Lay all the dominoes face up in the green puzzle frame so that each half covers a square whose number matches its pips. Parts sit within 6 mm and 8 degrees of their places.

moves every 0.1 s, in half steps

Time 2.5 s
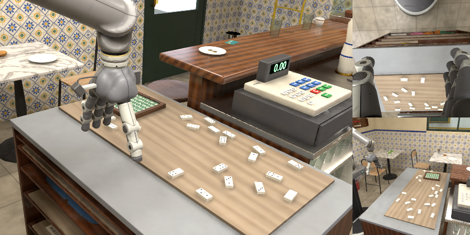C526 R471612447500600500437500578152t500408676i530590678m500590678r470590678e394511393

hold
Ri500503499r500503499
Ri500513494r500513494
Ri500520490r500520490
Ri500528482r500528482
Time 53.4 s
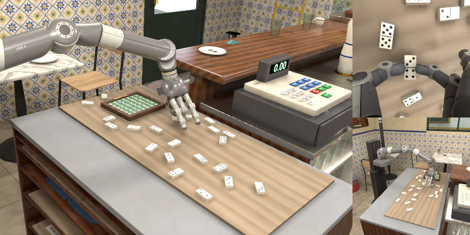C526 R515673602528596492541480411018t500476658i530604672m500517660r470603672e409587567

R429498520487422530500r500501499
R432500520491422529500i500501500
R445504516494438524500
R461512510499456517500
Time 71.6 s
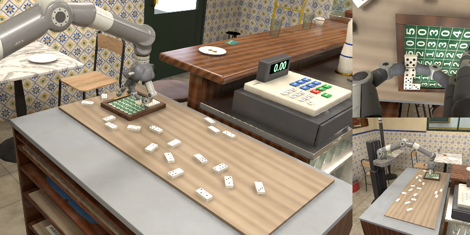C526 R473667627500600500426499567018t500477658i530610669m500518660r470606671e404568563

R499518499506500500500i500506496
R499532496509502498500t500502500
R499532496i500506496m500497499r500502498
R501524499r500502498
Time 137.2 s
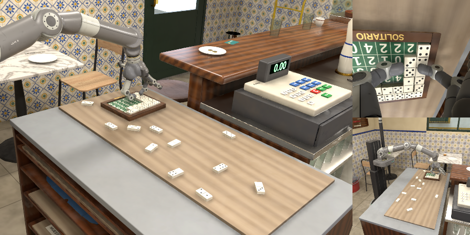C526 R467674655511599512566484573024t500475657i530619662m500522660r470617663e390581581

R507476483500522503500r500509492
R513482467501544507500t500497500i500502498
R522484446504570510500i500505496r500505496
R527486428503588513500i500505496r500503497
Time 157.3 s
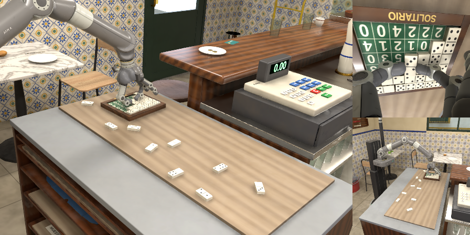C526 R464675640515598511566482573018t500477658i530611667m500518660r470611667e385563576

R500502500t500497500m500502500
Rm500503500
Ri500503498m500503500r500503498
Rt500499500i500510493r500510494
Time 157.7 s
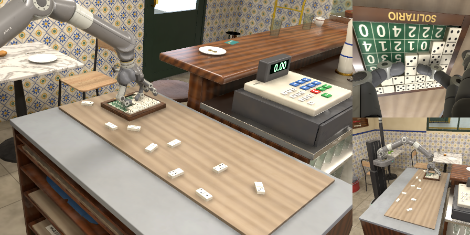C526 R464675640515598511566482573022t500475658i530609669m500521660r470609669e385563576

R500498500i500512491m500502500r500512492
R500486500i500511491r500511492
R502476496500502500500t500497500i500508494m500504500r500506494
R507476475500510503500i500505496r500504496
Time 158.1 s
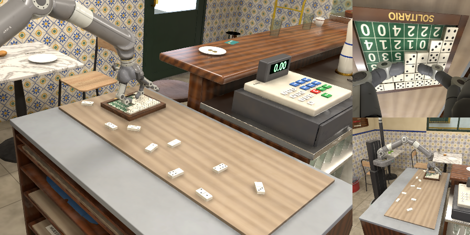C526 R464672640515598511567482572025t500474658i530622659m500523660r470621660e385562575

R516480449501522504500i500503498r500504496
R526482418502534506500r500503497
R530482396501544507500i500502498r500503497
R532486386499548508500
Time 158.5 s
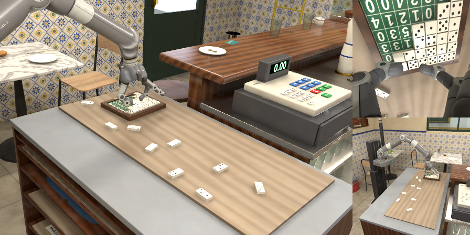C526 R469668623513599509583484553030t500472658i530624658m500526660r470619662e386555570

R532490386499550508500i500501499r500503497
R532492389500548506500i500502498r500507494e509482476
R534494387500548506500r500507494e510488481
R532498386500548506500
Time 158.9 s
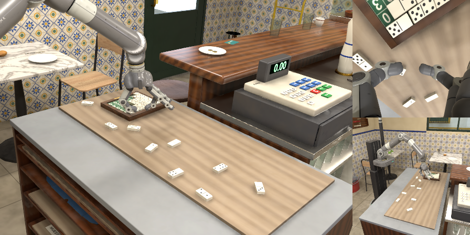C526 R476666597511599505598489518031t500472658i530623659m500526660r470622660e388550564

R534502387498548504500
R532506389498548504500
R532508389498548504500
R534510387498548504500
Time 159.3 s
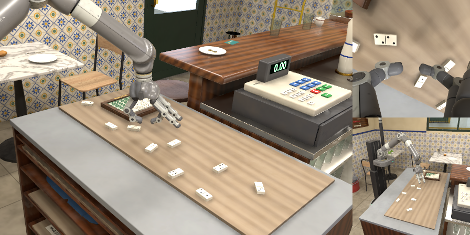C526 R483667575509600501599492485031t500472658i530623659m500526660r470625657e393549559

R531512390497548503500
R525514411497538503500
R518514439499526501500
R509510468497514500500
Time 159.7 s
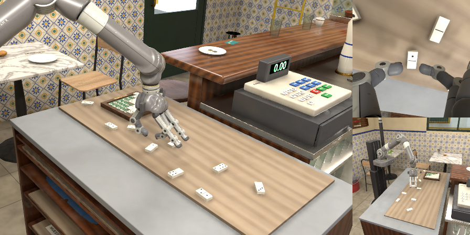C526 R489670553506600498589494455031t500472658i530623659m500526660r470625657e400552555

hold
hold
hold
R500518500500498500500
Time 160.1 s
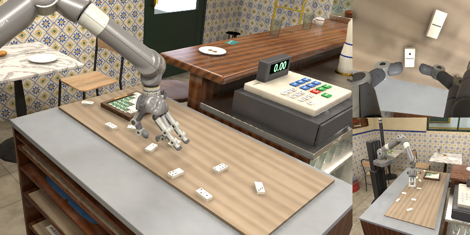C526 R490671551506600496587493451031t500472658i530623659m500526660r470625657e400553555

R500536500
R501538501500498500500
R501530501t500504500i500502498m500496500
R499520499
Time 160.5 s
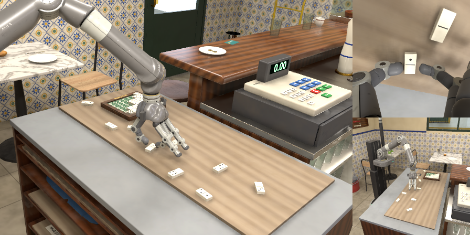C526 R490678551506600496588493452030t500472658i530623659m500525660r470625657e402556556

R500510500t500502499i500500499m500496499r500499501
Rt500502500i500502498m500497500r500500499
Rt500503500i500503497m500495500
Rr500501499
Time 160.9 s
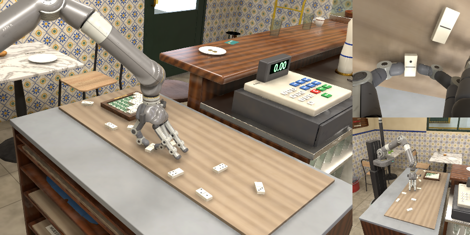C526 R490680551506600496588493452022t500475658i530620661m500521660r470622660e403557556

R499500499t500504500m500495500
Rt500501500m500499500
Rt500501499i500503497m500497499r500502498
R500500500t500502498i500499500m500495497r500498502
